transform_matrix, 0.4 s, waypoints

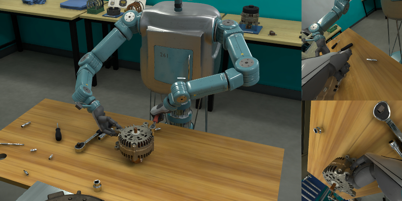R 562 -92 130, 13 99 1, 0 1 -100, 7, tips 18 38 122, 22 67 126, 4 53 121. L 433 53 102, -15 7 -99, -6 100 8, 0, tips 54 -100 78, 24 -43 57, 5 -40 53. Base. Camera 1671 512 958, -81 -33 -48, -38 93 -1
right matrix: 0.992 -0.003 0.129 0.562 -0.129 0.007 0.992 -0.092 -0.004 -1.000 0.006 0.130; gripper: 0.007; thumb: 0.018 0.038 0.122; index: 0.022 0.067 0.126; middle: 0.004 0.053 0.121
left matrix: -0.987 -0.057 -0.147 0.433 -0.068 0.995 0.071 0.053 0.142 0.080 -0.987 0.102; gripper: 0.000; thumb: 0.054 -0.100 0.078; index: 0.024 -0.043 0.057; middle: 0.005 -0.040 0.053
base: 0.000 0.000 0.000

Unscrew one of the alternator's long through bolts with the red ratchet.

right matrix: 0.992 -0.008 0.128 0.562 -0.128 0.006 0.992 -0.092 -0.009 -1.000 0.005 0.126; gripper: 0.000; thumb: 0.022 0.067 0.107; index: 0.020 0.047 0.120; middle: 0.004 0.053 0.122
left matrix: -0.921 -0.353 -0.165 0.440 -0.361 0.932 0.018 0.015 0.147 0.076 -0.986 0.101; index: 0.023 -0.048 0.055; middle: 0.005 -0.046 0.052
